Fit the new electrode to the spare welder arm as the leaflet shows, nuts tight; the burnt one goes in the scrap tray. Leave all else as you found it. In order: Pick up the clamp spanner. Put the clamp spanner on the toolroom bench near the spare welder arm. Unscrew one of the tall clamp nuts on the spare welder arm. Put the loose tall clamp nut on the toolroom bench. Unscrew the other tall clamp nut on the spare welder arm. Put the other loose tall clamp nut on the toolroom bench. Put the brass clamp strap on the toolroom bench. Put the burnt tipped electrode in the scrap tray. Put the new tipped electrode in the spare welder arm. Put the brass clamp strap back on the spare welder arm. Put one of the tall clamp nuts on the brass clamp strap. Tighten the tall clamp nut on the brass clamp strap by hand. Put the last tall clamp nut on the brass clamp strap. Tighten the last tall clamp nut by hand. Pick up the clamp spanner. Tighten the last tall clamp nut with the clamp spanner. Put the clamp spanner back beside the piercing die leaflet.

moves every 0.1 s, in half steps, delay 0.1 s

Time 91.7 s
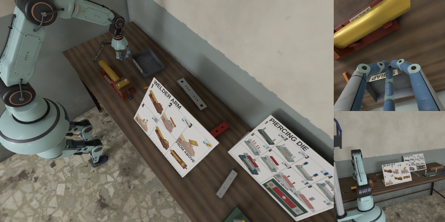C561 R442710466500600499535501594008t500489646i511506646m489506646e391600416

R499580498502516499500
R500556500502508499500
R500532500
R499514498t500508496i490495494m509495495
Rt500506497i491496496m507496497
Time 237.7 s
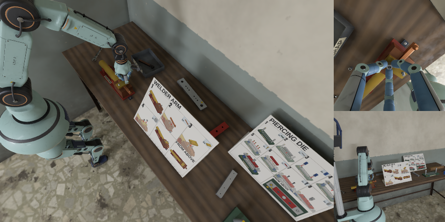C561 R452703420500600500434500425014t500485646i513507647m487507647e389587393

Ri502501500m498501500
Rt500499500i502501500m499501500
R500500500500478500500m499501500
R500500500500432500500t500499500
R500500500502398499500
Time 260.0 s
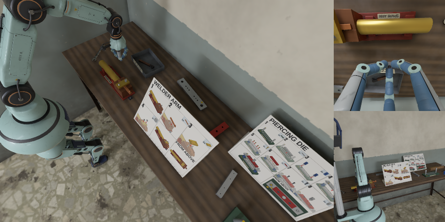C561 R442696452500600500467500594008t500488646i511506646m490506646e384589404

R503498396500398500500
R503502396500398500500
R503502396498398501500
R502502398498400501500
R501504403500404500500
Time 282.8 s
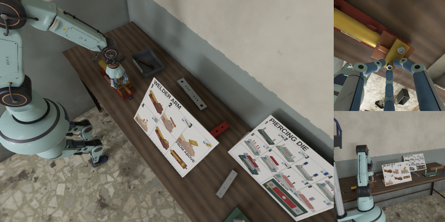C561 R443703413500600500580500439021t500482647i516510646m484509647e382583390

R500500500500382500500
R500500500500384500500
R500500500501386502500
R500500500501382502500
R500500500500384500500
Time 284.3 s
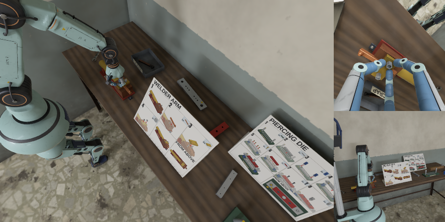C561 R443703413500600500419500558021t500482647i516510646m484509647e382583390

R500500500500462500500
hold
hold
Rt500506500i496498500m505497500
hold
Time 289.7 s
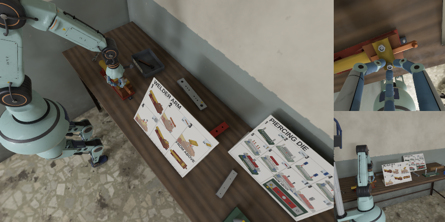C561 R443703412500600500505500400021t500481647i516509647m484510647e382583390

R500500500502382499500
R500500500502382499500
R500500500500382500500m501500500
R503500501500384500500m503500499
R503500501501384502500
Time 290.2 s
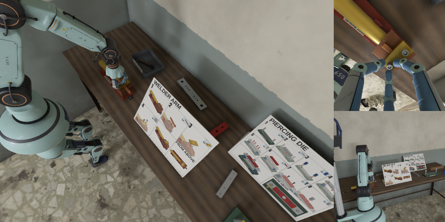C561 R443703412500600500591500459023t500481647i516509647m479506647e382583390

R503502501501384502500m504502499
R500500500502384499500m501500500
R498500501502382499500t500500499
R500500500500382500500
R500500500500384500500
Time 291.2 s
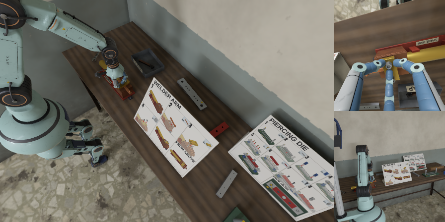C561 R443703413500600500493500600020t500481646i516509647m484509647e382583390

R500500500501384502500
R500500500501384502500
R500500500500384500500
R500500500502414499500
R500500500500462500500
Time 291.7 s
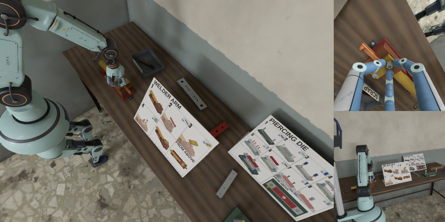C561 R443703413500600500405500532020t500481646i516509647m484509647e382583390

R500500500500490500500
R500500500
hold
Ri499499500m501499500
Rt500504500i496497500m504498500
hold
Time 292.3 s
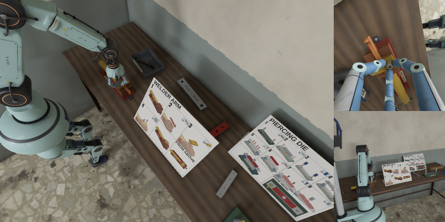C561 R443703412500600500403500523020t500481646i515509647m484509647e382583390

Ri495497500m505498500
Rt500504501i499500500m505497500
Rt500504501m505497500
Rt500505500m503498500
Rt500503498i492496497m505497497
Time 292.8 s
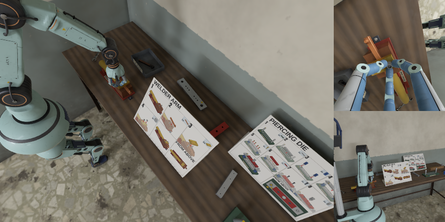C561 R443703412500600500403500523011t500487647i513507647m490506647e382583390

Rt500508495i485491492m512493492
Rt500514491i479488486m519489486
Ri480488487
R500500500500528500500t500509495i486492492m513493492
R500498500500568500500
R500498500499594498500
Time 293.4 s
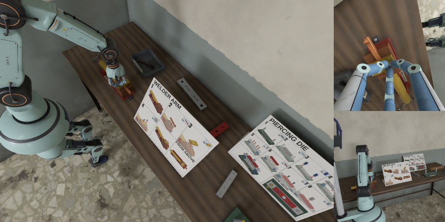C561 R443703412500600500407500537008t500488646i511506647m491505646e382583390

R500500500497602499500t500511494i484493491m514492491
R500500500500604500500t500512494i483492490m515491490
R500498500500602500500t500514492i481491488m517490488
R500498500500602500500i480490488m518490488
R498500501500604500500
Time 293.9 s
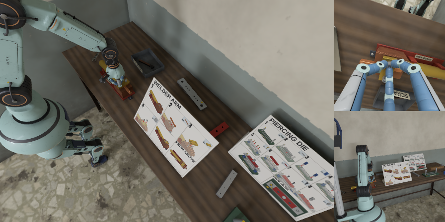C561 R443703412500600500467500594007t500487646i511506646m491505646e382583390

R498498501500604500500
R498498501498602501500
R498498501498602501500
R499498503500602500500
R499498503500604500500
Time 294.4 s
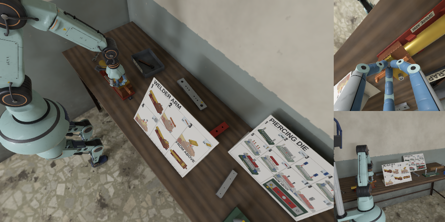C561 R443703412500600499558501581007t500487646i511505646m491505646e382583390

R499498503500604500500
R499498503500604500500
R499498503500604500500t500515492i482491489
R499498503500604500500
R499498504500602500500
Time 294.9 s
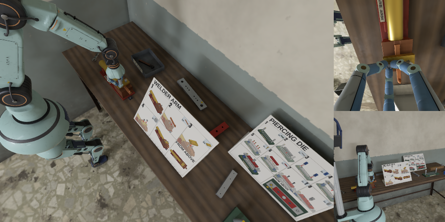C561 R443703412500600500599500488007t500488646i510506646m490505647e382583390

R499498504499604498500
R499498504499602498500
R501498504500576500500
R501498504500534500500
hold
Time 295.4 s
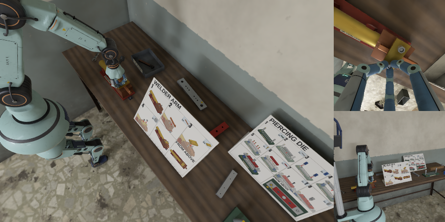C561 R443703412500600500561500421007t500489646i511506647m491507647e382583390

hold
R501498502500522500500t500514492i479489486m521486484
R503498501500544500500t500515491i478488485m523485483
R503498501500552500500t500516491
R501498502500554500500i477489485
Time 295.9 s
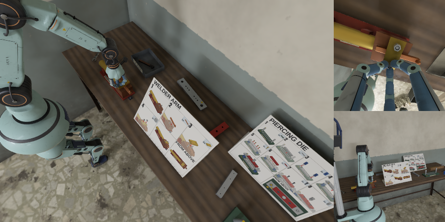C561 R443703412500600500540500408007t500488646i511505647m491506647e382583390

R501498502500554500500
R503498501500554500500
R503498501499554498500
R503498501499554498500i476491484m521484483
R503498501500554500500
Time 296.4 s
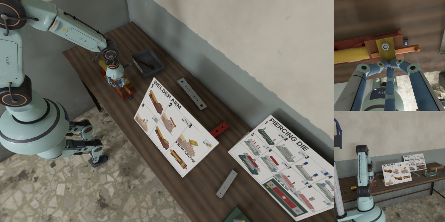C561 R443703412500600500496500400007t500488646i512504647m492507646e382583390

R503498501500552500500i475493484m520482483
R502498499500554500500
R502498499500550500500
R502498499499532498500
Ri473494484m518481483
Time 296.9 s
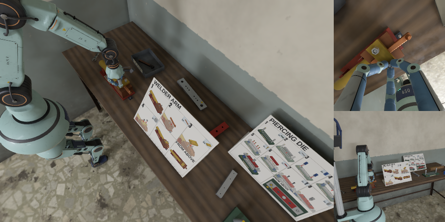C561 R443703412499600500449500414007t500488646i512504647m493508646e382583390

R500500500500500500500
hold
Ri473495485m518480484
hold
Ri472496484
Rt500515491i474494484m518482484
Rt500508496i487497494m509491494
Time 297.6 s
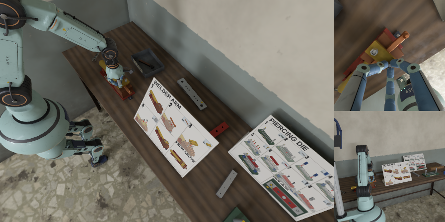C561 R443703412500600500446500416008t500488646i512504647m492508646e382583390

Rt500499500i500499500m500499500
Rt500498500i502501500m498501500
Rt500496500i503502500m496502500
Rt500490500i508506500m489505500
Rt500489500i508508499m488504499
Rt500494500i507508499m492502500
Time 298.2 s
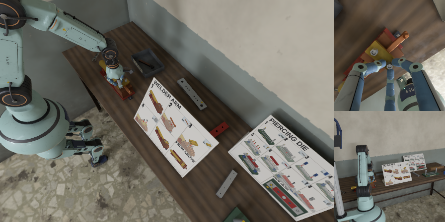C561 R443703412500600500446500416026t500478646i519509647m483512647e382583390

Rt500499500i502504500m497500500
R500484500i499500500
R500458500m500499500
R499458498i498499500
R499480498
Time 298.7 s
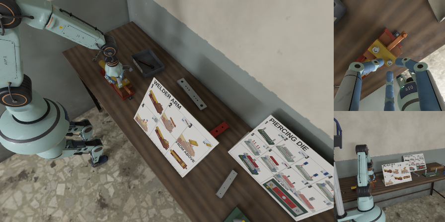C561 R443697412500600500446500416030t500477646i520512646m480512646e378581388

hold
R501500502
hold
hold
hold
Rt500500501i501500501
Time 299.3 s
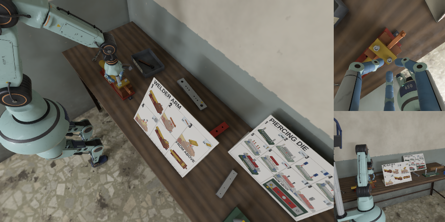C561 R443697412500600500446500416030t500477646i520512646m480511646e378581388

Rt500490503i509505503m492505503
Rt500474506i526515506m474515506
Rt500455503i540523502m460523503
Rt500455498i542524497m460523498
Rt500467494m471517494
hold
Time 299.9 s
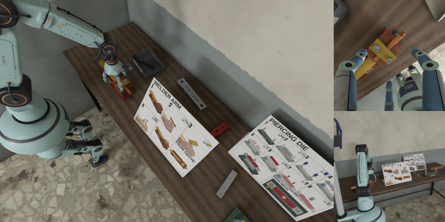C561 R443697412500600500446500416134t500425649i566538649m436537649e378581388

Rt500493498
hold
Rt500502500i502501498m499500499
Rt500511504i493496503m508495503
Rt500517505i488493504m512493504
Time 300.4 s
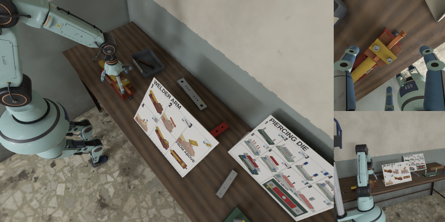C561 R443697412500600500446500416142t500422648i570540647m431540647e378581388

Rt500517505i488493504m512493504
Rt500518504i488493503m512493503
Rt500518503i488493503m512493503
Rt500514502i488493502m512493502
Rt500509500i488493501m512493501
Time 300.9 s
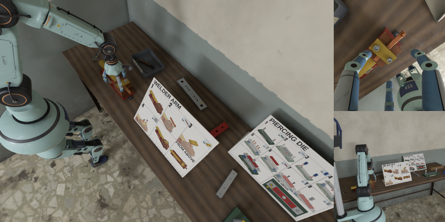C561 R443697412500600500446500416100t500447654i553530652m447530652e378581388

Rt500505500i488493501m512493501
Rt500504499i488493500m512493500
Rt500506498i489494499m511494499
Rt500506498
Rt500507498i494497499m506497499
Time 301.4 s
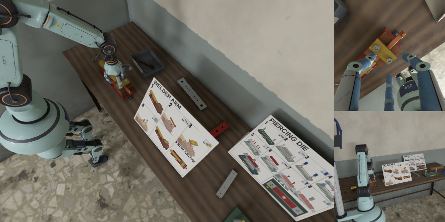C561 R443697412500600500446500416064t500459653i534520652m466520652e378581388

R499500504500494500500t500493496i514508497m501499492
R485500526500464500500t500496494i514508495m505497481
R470500550500432500500t500503488i502501493
R461498568500410500500t500511486i490494488m503498488
R458498575501398502500t500511487i491494492m507496496
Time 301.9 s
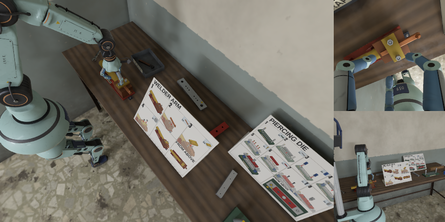C561 R438697420500600499478499402062t500461643i540523646m473516635e377581389

R456500576503396501500t500509492i489494488m507496499
R454500577503394501500i490494492m505497500
R454500577503394501500t500504499i490495494m503498500
R454500578501394502500t500503500i492496498
R456500578501394502500t500504500
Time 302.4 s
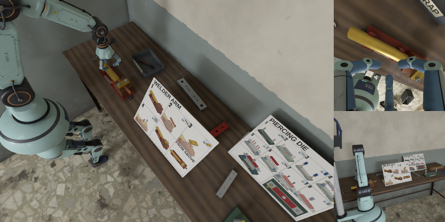C561 R425696443500600499577499436035t500473633i523513633m480511633e374581397

R456500578503394501500t500495502i498499499m502499499
R456498578503394501500t500502498i493495497m506497497
R454500577501394502500t500502499i498498499m502499499
R454500578501392502500t500507497i496497498m504498498
R454500578503392501500t500503501i503502502m497502502
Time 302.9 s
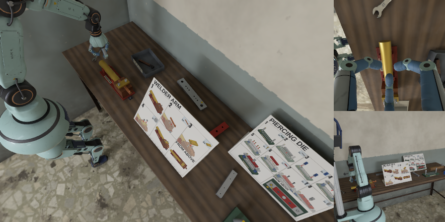C561 R414696462500600499598500520026t500475632i517510631m484509631e372583403

R454500578503392501500
R454500578501394502500t500500501m496502502
R456500578501394502500
R456500578501394502500
R457504573501392502500
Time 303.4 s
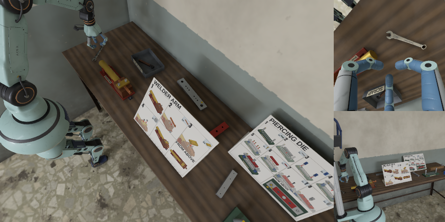C561 R400696485501600499526501597029t500477633i520511633m480511633e370589417

R461512566503392501500
R468526555503392501500
R475540544501394502500
R483554531501396502500
R489566518503394501500
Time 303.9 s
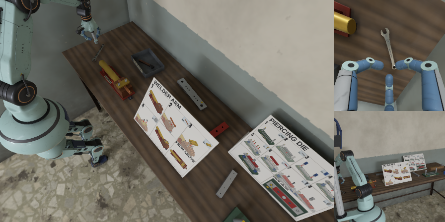C561 R392703498500600499440500580029t500477632i520511633m480511633e369595426

R494568508503406501500
R498560501502424499500
R500536500502456499500
R500510500500486500500
hold
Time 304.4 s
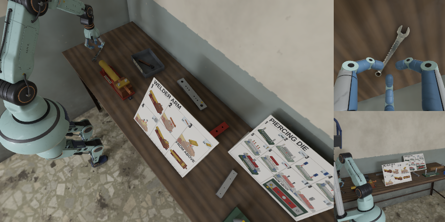C561 R391717500500600500404500527029t500477632i520511633m480511633e371602433

hold
R500500500
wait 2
R500526500501500502500
R500550500502500506500
R500556500
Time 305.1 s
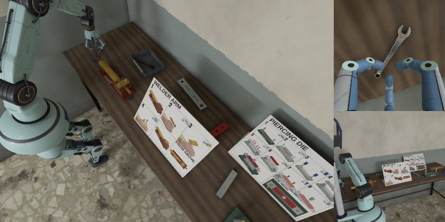C561 R391722500498600500404498527029t500477632i520511633m480511633e372605435

R500546500
R500526500
hold
R500500500
hold
R500502500
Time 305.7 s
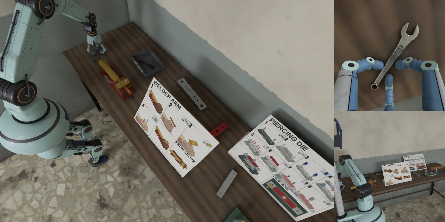C561 R391728500497600501404497527029t500477632i520511633m480511633e373608437

R500504500
R500506500
R500506500
R500508500
R500510500
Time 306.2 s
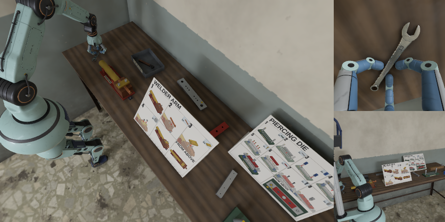C561 R391729500497600501404497527029t500478632i520512633m480511633e374609438

R500500500
Rt500499501
hold
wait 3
Rt500505501i495497500m505498500
hold
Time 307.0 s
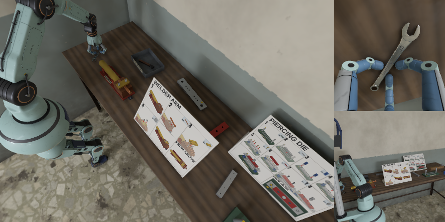C561 R391729500497600501404497527030t500477632i520512633m480511633e374609438

R500502500m505497500
Rt500504500i495497500m504497500
Ri495497500m504497500
Rt500498500m505497500
Ri495497499m505497499
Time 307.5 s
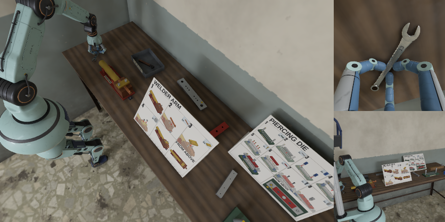C561 R391729500497600501404497527016t500483633i513508633m487508633e374609438

Ri495496499m505496499
Ri495496499m505497499
Ri496497500m504497500
Ri496497500m504497500
Rt500501500i498498499
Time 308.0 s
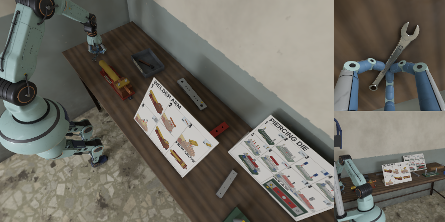C561 R391729500497600501404497527009t500480633i507505634m493505633e373609438

Rt500504499i497497497m502498497
Rt500505498i496497496m504497496
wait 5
R500476500
R500446500499502498500
R500422500499508498500
R500408500499514498500
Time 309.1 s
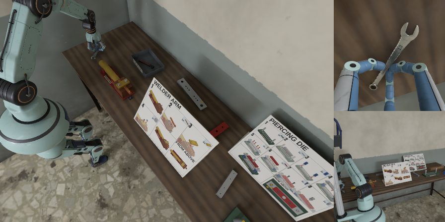C561 R391719500498600501404498529008t500481633i507505633m493505633e372603434

R503398497499520498500
R508396487499528498500
R523414461497546499500
R539440434497564499500
R552468415497572499500
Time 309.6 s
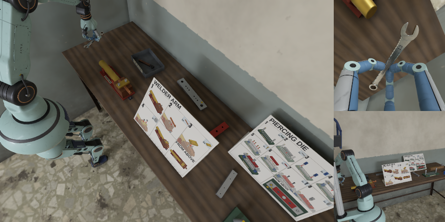C561 R396695492500600501422500562008t500481633i507505633m493505633e369591420

R556490408497572499500
R556500403497572499500
R556500403497572499500
R556500403496574499500
R557500405496574499500
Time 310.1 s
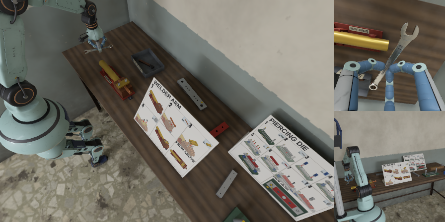C561 R410694469501600500472501596008t500481633i507505633m493505633e371585408

R557500405497572499500
R557500405498572501500
R557500405496572501500
R557500405496572499500
R557500405496572499500
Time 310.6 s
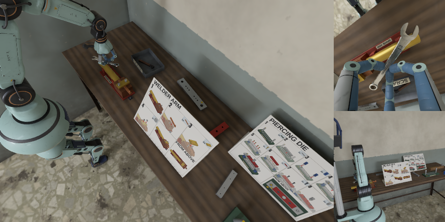C561 R426694443499600498540502592008t500481633i507505633m493505633e373581397

R556500403496572501500
R557500405496572501500
R557500405498574501500
R557500405498574501500
R554502408496570501500
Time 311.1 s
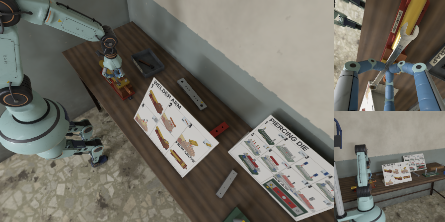C561 R441694417496600499589505545008t500481633i507505633m493505633e378581390

R542514431496554501500
R527526455498538501500
R512520479498520501500
R504508494
R500500500499500498500
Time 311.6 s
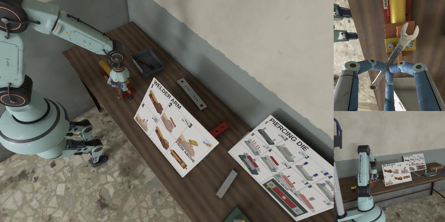C561 R449698403493600499599507509008t500481633i507505633m493505633e385584387

hold
hold
hold
hold
R499504479501500496500
R500508456500500494500
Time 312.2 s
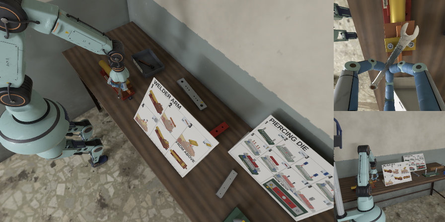C561 R449699401495600499600505509008t500481633i507505633m493505633e384583386

R502508436501500496500
R504512429
R502520442
R500526462
R498524488
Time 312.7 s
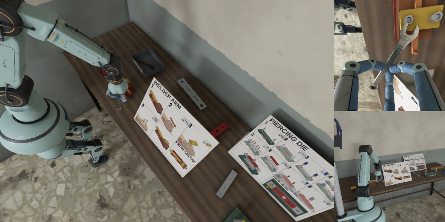C561 R450703386497600500600503509008t500481633i507505633m493505633e386583382

R495520504
R496510508
hold
hold
hold
R499500503
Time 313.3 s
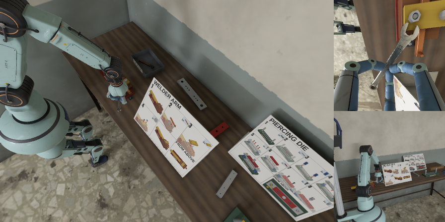C561 R449706387497600500600503509008t500481633i507505633m493505633e387584382

R496500506500498500500
R496500506
R497500505
R497500505
hold
